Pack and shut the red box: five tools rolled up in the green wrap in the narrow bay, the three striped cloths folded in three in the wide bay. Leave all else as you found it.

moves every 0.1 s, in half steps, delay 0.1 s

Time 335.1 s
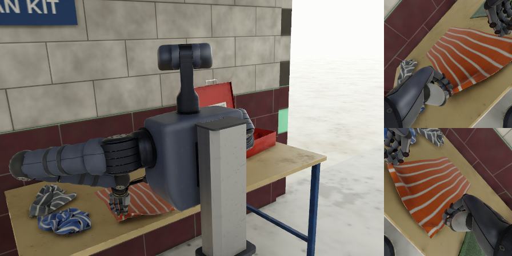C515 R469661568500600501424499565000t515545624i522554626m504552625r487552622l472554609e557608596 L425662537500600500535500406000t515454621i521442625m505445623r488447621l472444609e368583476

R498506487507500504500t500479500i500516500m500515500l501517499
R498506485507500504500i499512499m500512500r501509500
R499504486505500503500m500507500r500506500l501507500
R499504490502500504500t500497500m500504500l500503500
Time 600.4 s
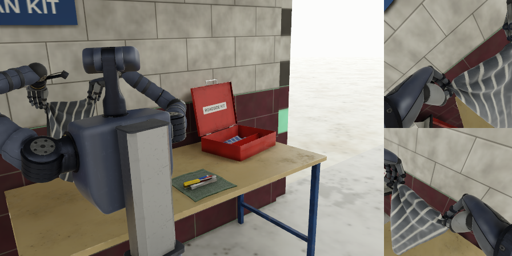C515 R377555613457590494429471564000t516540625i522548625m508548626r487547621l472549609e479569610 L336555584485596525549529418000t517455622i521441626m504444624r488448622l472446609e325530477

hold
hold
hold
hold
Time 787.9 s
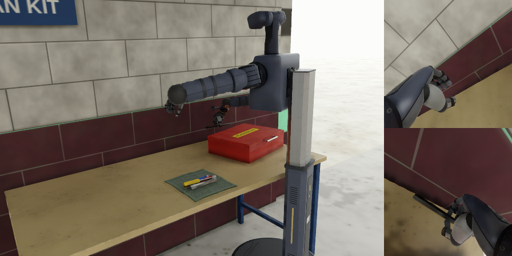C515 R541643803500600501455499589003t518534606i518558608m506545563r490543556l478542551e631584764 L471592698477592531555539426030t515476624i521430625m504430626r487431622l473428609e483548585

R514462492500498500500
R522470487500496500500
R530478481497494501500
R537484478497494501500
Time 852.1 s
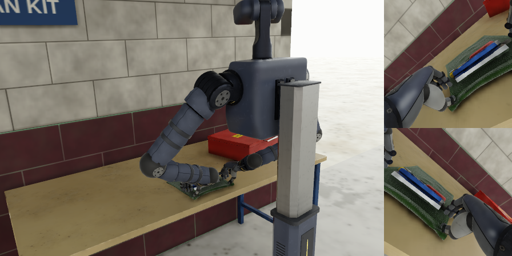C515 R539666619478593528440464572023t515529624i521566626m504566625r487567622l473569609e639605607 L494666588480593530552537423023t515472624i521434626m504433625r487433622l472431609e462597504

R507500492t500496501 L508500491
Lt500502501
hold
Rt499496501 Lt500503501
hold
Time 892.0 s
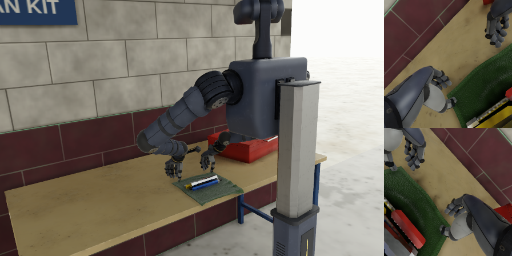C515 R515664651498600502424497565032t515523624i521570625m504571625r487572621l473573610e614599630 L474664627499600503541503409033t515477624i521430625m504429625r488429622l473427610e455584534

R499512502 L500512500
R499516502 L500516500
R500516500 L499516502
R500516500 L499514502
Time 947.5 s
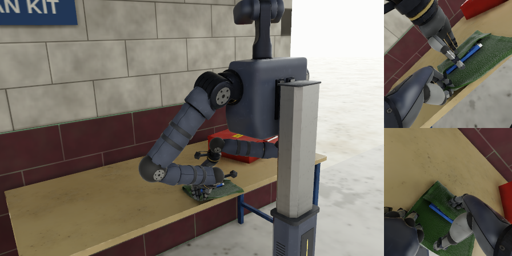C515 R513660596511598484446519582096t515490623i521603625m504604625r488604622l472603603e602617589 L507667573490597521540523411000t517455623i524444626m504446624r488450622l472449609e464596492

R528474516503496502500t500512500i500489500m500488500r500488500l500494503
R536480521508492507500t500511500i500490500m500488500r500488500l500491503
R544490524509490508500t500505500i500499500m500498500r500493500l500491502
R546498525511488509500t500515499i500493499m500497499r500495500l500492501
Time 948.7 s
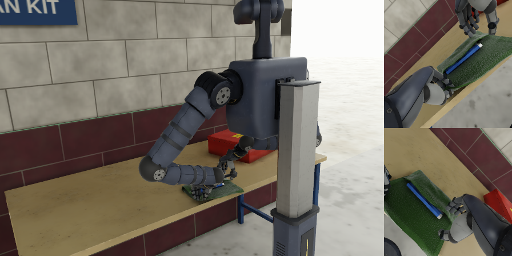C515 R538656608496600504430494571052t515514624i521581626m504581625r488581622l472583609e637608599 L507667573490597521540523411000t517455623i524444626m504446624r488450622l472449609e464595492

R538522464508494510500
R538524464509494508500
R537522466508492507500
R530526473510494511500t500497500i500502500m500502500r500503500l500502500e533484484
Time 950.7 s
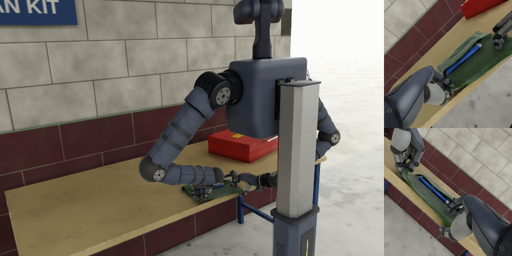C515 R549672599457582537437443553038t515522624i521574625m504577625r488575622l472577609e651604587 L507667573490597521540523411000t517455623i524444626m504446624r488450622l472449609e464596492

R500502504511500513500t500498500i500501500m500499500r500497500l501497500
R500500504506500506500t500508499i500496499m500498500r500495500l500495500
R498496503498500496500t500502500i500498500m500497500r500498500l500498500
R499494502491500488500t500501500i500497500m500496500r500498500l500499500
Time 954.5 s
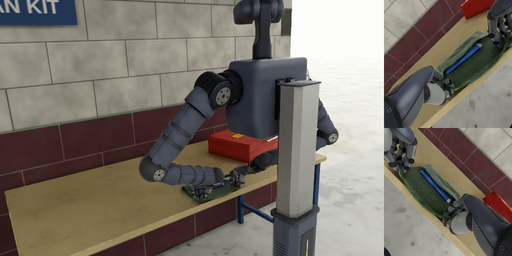C515 R547668601482597515426477563000t516543622i521557624m504557624r487555622l472557610e651603591 L507667573490597521540523411000t517455623i524444626m504446624r488450622l472449609e464596492

Rm500496501r500494499l501494500
Rm500494500
Rm500494500
Rt501502500i500499500r500501500
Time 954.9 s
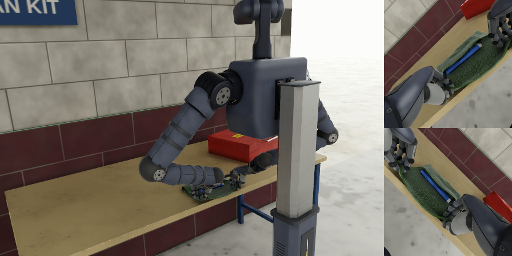C515 R547668601482597515426477563005t515536624i521560625m504552626r487548621l472550610e651603591 L507667573490597521540523411000t517455623i524444626m504446624r488450622l472449609e464596492

Rt502515496i500492498m500497498l500502500
Rt503526489i499486495m501494495
Rt504531485i499484494m501491494l500501500
Rr500499500l500499500
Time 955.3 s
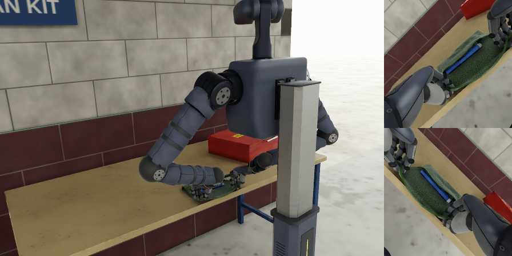C515 R547668601482597515426477563000t515541624i521556625m504551626r487549621l473551610e651603591 L507667573490597521540523411000t517455623i524444626m504446624r488450622l472449609e464596492

hold
hold
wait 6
R497488505499500497500 L497488505
R494476510 L494474510498500499500
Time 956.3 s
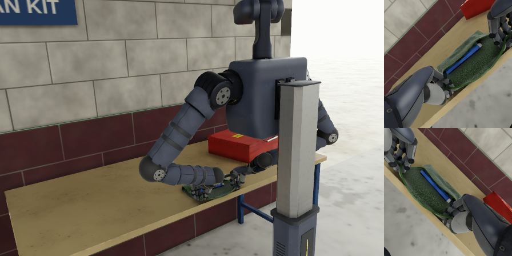C515 R547668601482597515426477563000t516543623i522556625m503551626r487548621l472550610e651603591 L507667573490597521540523411000t517455623i524444626m504446624r488450622l472449609e464596492

R493472512499500497500 L490470513497500498500
R494474510497500498500 L490472513497500498500
R494476510497500498500 L491474511497500498500
R493478512 L491476511
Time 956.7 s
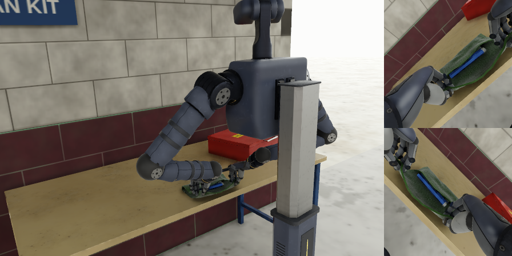C515 R546663603484598513425479563000t516543623i522556625m503551626r487548621l472550610e651603594 L505661575491598519540521411000t517455623i524444626m504446624r488450622l472449609e462594493

R491480511 L490478513
R492480509499500497500 L492478514498500499500
R492480509 L492478514
R491482511498500499500 L491478511498500499500e486490512
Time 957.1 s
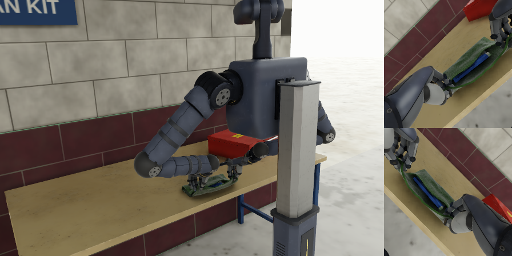C515 R545658605486598513425481563000t516543623i522556625m503551626r487548621l472550610e649603596 L503656578492598517540519411000t517455623i524444626m504446624r488450622l472449609e460592494

R495484509 L493482508
R497484505 L494486506
R498486503 L498486503
R496486502 L498486503
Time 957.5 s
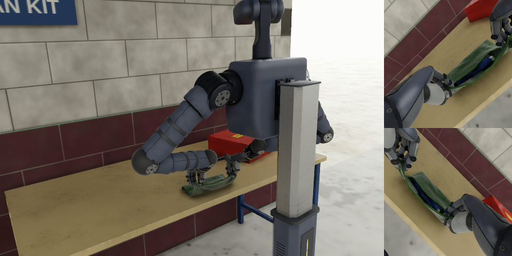C515 R543654607486598512425482564000t516543623i522556625m503551626r487548621l472550610e649603598 L502652580492598517540518410000t517455623i524444626m504446624r488450622l472449609e457590496

R496486502 L498488503
R498488503 L496488502
R498488503 L496486502
R498488503 L498486503
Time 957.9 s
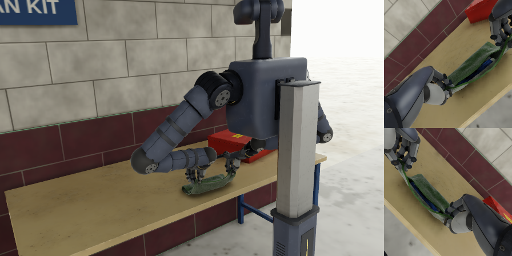C515 R543652608486598512425482564000t516543623i522556625m503551626r487548621l472550610e648603599 L501649581492598517540518410000t517455623i524444626m504446624r488450622l472449609e457590496

R499492502
hold
hold
hold
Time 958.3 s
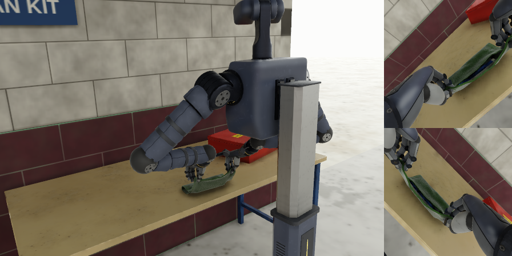C515 R542650608486598512425482564000t516543623i522556625m503551626r487548621l472550610e648603599 L501648581492598517540518410000t517455623i524444626m504446624r488450622l472449609e456589496

hold
hold
hold
R500494500 L500494500
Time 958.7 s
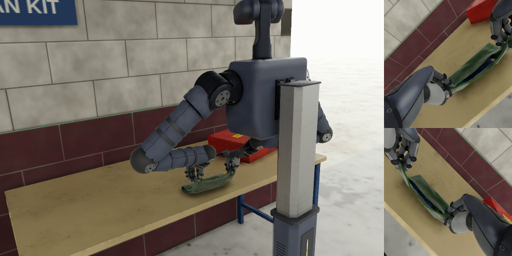C515 R542650608486598512425482564000t516543623i522556625m503551626r487548621l472550610e648603599 L501648581492598517540518410000t517455623i524444626m504446624r488450622l472449609e456589496

R500490500 L499490502
R499488502 L497488501
R499488502 L499488502
R499486502 L499488502
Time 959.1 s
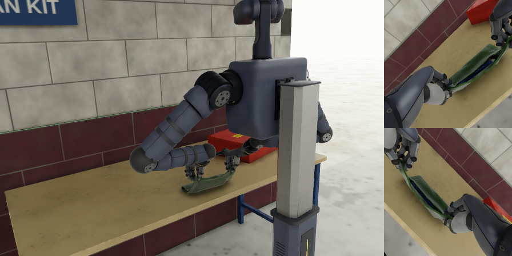C515 R542648608486598512425482564000t516543623i522556625m503551626r487548621l472550610e648603600 L501646582492598517540518410000t517455623i524444626m504446624r488450622l472449609e456589496

R500488500e497498510 L499490502
R500494500 L497492501
hold
R500498500
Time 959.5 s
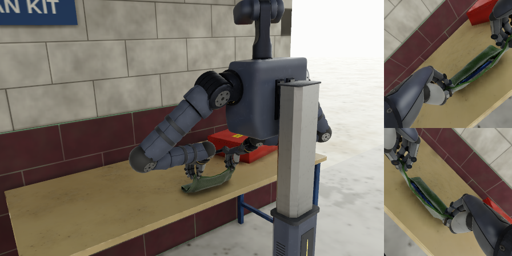C515 R542646609486598512425482564000t516543623i522556625m503551626r487548621l472550610e648603601 L501644582492598517540518410000t517455623i524444626m504446624r488450622l472449609e456588496

hold
hold
hold
hold
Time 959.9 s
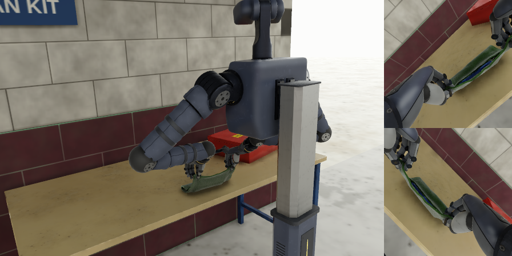C515 R542646609486598512425482564000t516543623i522556625m503551626r487548621l472550610e648603601 L500644582492598517540518410000t517455623i524444626m504446624r488450622l472449609e455588496

hold
hold
hold
hold
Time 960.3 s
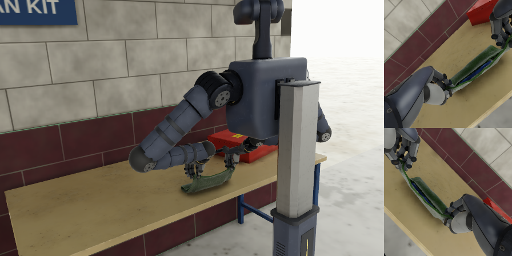C515 R542646609486598512425482564000t516543623i522556625m503551626r487548621l472550610e648603601 L500644582492598517540518410000t517455623i524444626m504446624r488450622l472449609e455588496

hold
hold
hold
hold
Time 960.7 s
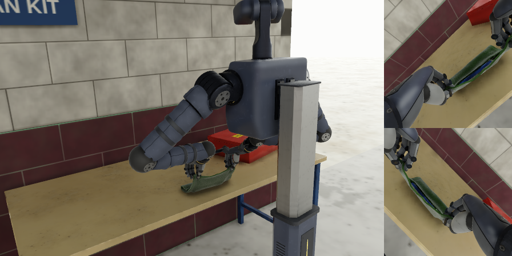C515 R542646609486598512425482564000t516543623i522556625m503551626r487548621l472550610e648603601 L500644582492598517540518410000t517455623i524444626m504446624r488450622l472449609e455588496

hold
hold
hold
hold
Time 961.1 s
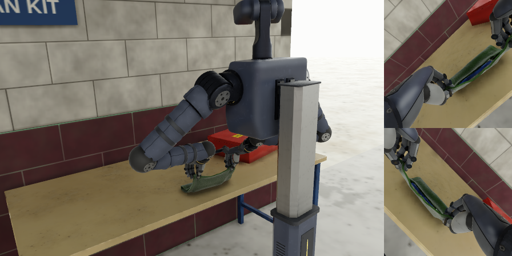C515 R542646609486598512425482564000t516543623i522556625m503551626r487548621l472550610e648603601 L500644582492598517540518410000t517455623i524444626m504446624r488450622l472449609e455588496

hold
hold
hold
hold
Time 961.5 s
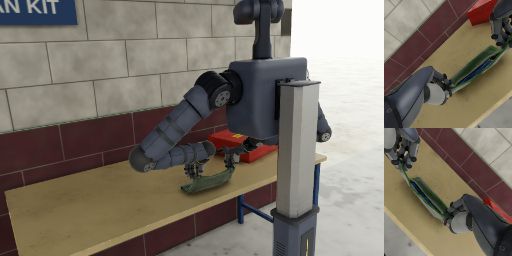C515 R542646609486598512425482564000t516543623i522556625m503551626r487548621l472550610e648603601 L500644582492598517540518410000t517455623i524444626m504446624r488450622l472449609e455588496

hold
hold
hold
hold
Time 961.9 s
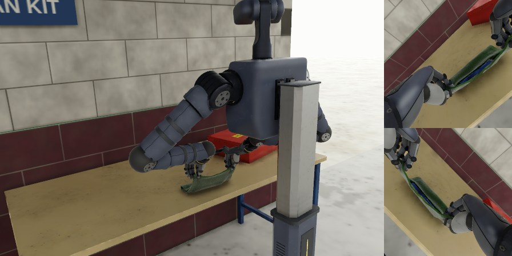C515 R542646609486598512425482564000t516543623i522556625m503551626r487548621l472550610e648603601 L500644582492598517540518410000t517455623i524444626m504446624r488450622l472449609e455588496

R494496506498500496500 L495498509494500499500
R489494514493500491500 L489494514490500497500
R485494517490500489500 L486492520489500496500
R485492517490500489500 L486492520488500493500
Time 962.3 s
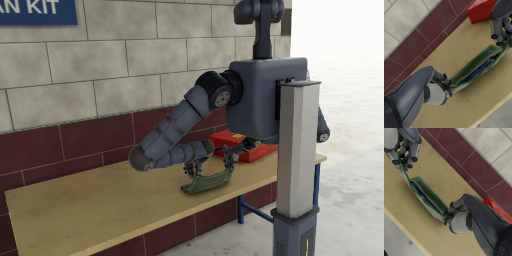C515 R541646610489599510425485564000t516543623i522556625m503551626r487548621l472550610e645604603 L500643583494599513541515410000t517455623i524444626m504446624r488450622l472449609e455588498

R486492515492500490500 L486492520488500493500
R488492516492500490500 L485492517489500496500e485486529
R488494516493500489500 L485494517489500496500e487486530
R487496518493500489500 L487496518487500495500
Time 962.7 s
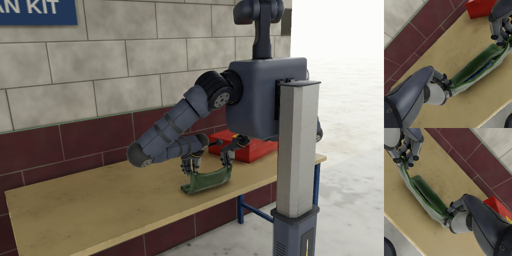C515 R538644613496600503424495565000t516543623i522556625m503551626r487548621l472550610e639605607 L497642587498600504541505409000t517455623i524444626m504447624r488450622l472449609e452586504

R485498517492500490500 L486498520487500495500
R488498516492500490500 L487498518487500495500
R488498516492500490500 L487496518490500494500
R486498515492500490500 L487496518490500494500
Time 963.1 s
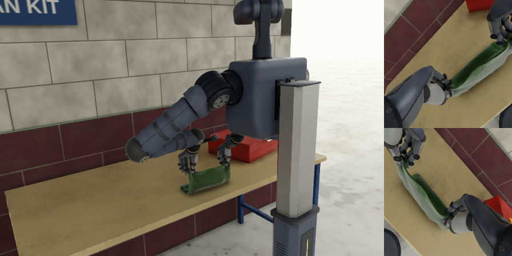C515 R536644617504600497424505565000t516543623i522556625m503551626r487548621l472550610e632606611 L494642591502600494541494409000t517455623i524444626m504447624r488450622l472449609e450584509

R487498513492500490500 L488500516489500496500
R490500513493500491500 L489502514490500497500
R490502513494500494500 L490502513492500498500
R490502513494500494500 L491500511493500496500
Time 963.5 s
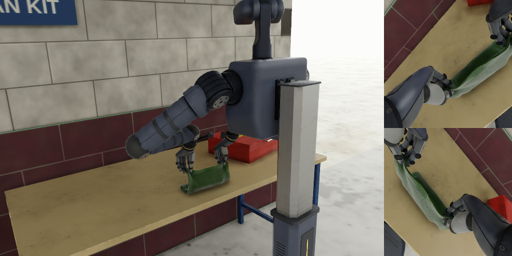C515 R533643620511599491425514564000t516543623i522555625m503551626r487548621l472550610e626607614 L491642594506599486541485410000t517455623i524444626m504447624r488450622l472449609e449582514

R491502511495500492500 L491502511493500496500
R491502511495500492500 L491502511493500496500
L493500508
R498500503 L498500503
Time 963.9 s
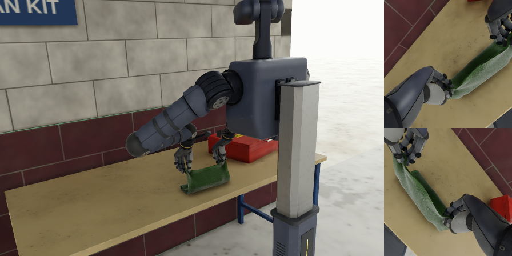C515 R532644622516598487425521563000t516543623i522555625m503551625r487548621l472550610e622607616 L490642597509598481540479411000t517455623i524444626m504447624r488450622l472449609e449582517

hold
hold
hold
hold
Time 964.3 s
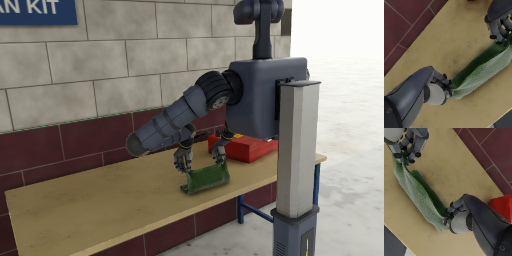C515 R531644622517598486425521563000t516543623i522555625m503551625r487548621l472550610e621607616 L490642597509598481540479411000t517455623i524444626m504447624r488450622l472449609e449582517

R492506509496500495500 L492504509494500499500
R486510520493500491500 L486510520489500496500
R481512524492500490500 L482514526487500495500
R481514524492500490500 L480514525489500496500
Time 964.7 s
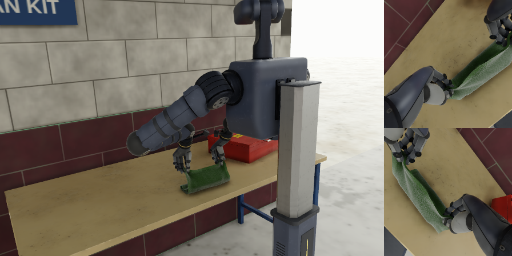C515 R530645624519597484426525563000t516543623i522555625m503551625r487548621l472550610e618607618 L488643599510597477540475412000t517455623i524444626m504447624r488450622l472449609e449582520

R481512524492500490500 L481512524490500494500
R483512520492500490500 L483514520490500494500e503492530
R487516518492500490500 L486518520489500496500
R487518518492500490500 L487520518487500495500
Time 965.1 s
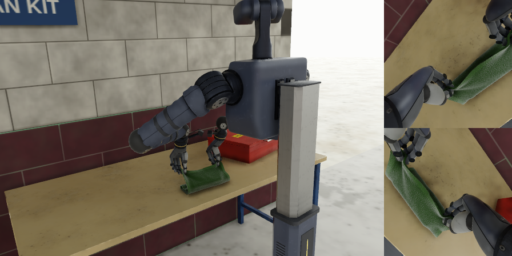C515 R526648629527594477428535561000t516543623i522555625m503551625r487548621l472550610e611606620 L484646604514594468538465414000t517455623i524444626m504447624r488450622l472449609e450581526

R488520516493500489500 L488522516487500495500
R488520516493500489500 L487520518489500496500
R489520514492500490500 L486522515489500496500
R489518514493500491500 L489522514489500496500
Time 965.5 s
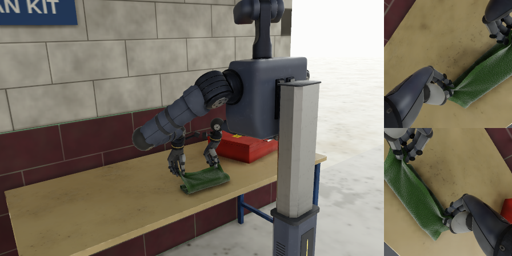C515 R524652632534590472432544558000t516543623i522555625m503551625r487548621l472550610e604605622 L482651607518590459537456418000t517455623i524444626m504447624r488450622l472449609e452581533

R491518511494500494500 L491522511493500496500
R493518508496500495500 L493520508495500497500
R495518504498502496500 L497520505
R495518504 L497520505496500500500
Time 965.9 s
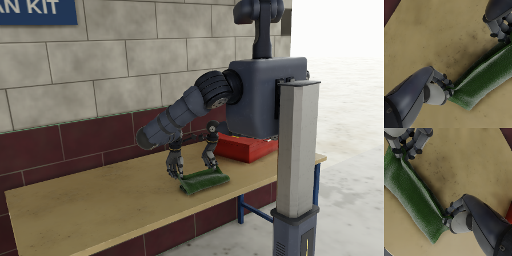C515 R522656635539586467434551556000t516543623i522555625m503551625r487548621l472550610e599605623 L480655610521586454535449421000t517455623i524444626m504447624r488450622l472449609e455582537

R496518507498500496500 L495522504496500500500
R496518507 L495520504497500498500
L496512502
R500504500500500500500
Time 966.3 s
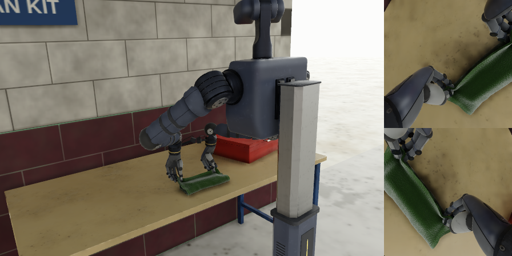C515 R521660636541585466436553555000t516543623i522555625m503551625r487548621l472550610e596604623 L479660611522585451535447423000t517455623i524444626m504447624r488450622l472449609e457583540

hold
hold
hold
hold
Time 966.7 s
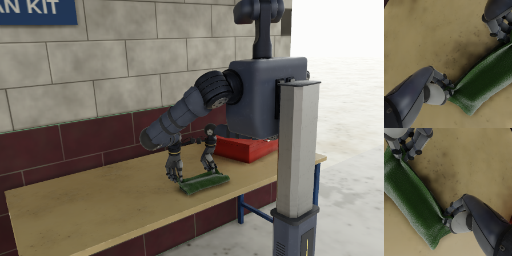C515 R521661636541585466436553555000t516543623i522555625m503551625r487548621l472550610e596604622 L479660611522584451535446423000t517455623i524444626m504447624r488450622l472449609e458584540

R496502502502500504500 L498502503505500503500
R495502504507500509500t502519491i499490496m501494497r500503500l500503500 L499504506510500506500t501483492i496513495m500503498r500498500l500497500
R495502504511500513500t500503498i499499499m501503499r500508500l500508500 L499504506515500506500t499499498i497503498m500497500r500493500l500493500
R495502504514500515500t499494501i499502501m501507500r500510500l499509500 L496502507516500507500t499509501i497498499m500495501r500491500l500493500
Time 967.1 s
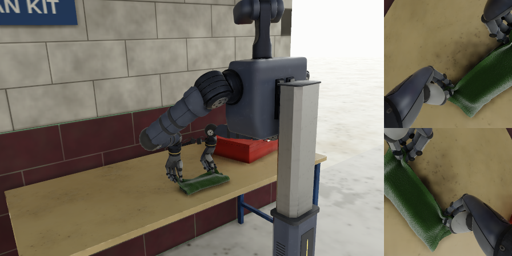C515 R521661637538586467434550556000t516543623i522555625m503551625r487549621l473550610e597605622 L479661612520587454536450421000t516456623i524444626m504447624r488450622l472448609e457584539

R493502508512500514500t499487502i499508501m501512500r500512500l500512500 L493502508518500508500t499514502i498493500m500491502r500493499l500492500
R492504509512500514500t499490501i500504500m500508500r500505500l500506500 L493504508518500508500t500512502i499495500m500494501r500494500l500494500
R491504511512500514500t500491500i500507500m500508500r500507500l501507500 L492506509516500507500t500509501i500493500m500494500r500493500l500492500
R492506509512500514500t500497500i500502500m500502500r500503500l500503500 L493504512516500507500t500504500i500497500
